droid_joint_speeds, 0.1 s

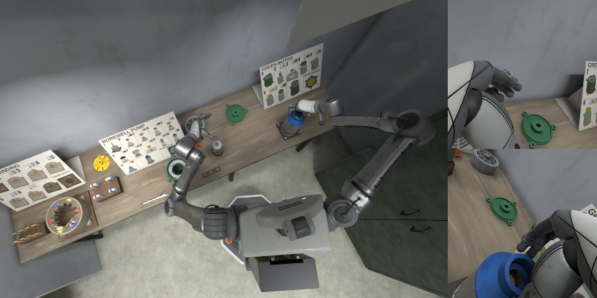R joints 110 66 -145 111 30 7 65, 615 -233 222, 2 0 -100, 55 84 1, 66, tips 12 10 134, 26 92 136, 7 92 136, -11 44 71. L joints 10 36 1 139 47 -77 71, 556 241 290, 19 -74 -64, -97 -26 1, 104, tips 8 15 130, 25 -117 132, 7 -117 133, -12 -118 128. Torso joints 812. Base. Camera 97 202 1436, 28 -1 -96, -7 -100 -1

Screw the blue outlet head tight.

[-0.11, -0.10, 0.05, -0.48, -0.72, 0.85, 0.09, 0.37, 0.000, 0.000, 0.000, 0.000, 0.000, 0.000, 0.000, 0.000, 0.000, 0.000, 0.000, 0.000, -0.01, 0.01, 0.02, -0.01, 0.02, 0.01, -0.01, 0.00, 0.000, 0.000, 0.000, 0.000, 0.000, 0.000, 0.000, 0.000, 0.000, 0.000, 0.000, 0.000, -0.002, 0.000, 0.000, 0.00]
